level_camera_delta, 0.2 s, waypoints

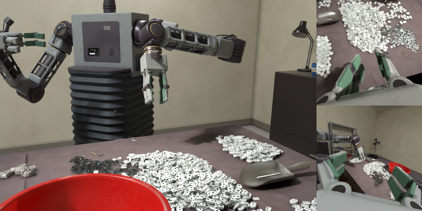R -460 26 1096, 91 7 -40, -41 12 -91, 112. L -7 204 967, 7 90 -43, -93 -9 -35, 40. Camera 383, 0 23 97, 100 0 0

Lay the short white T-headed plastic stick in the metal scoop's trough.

R500500500500500500500 L481518504504493500500
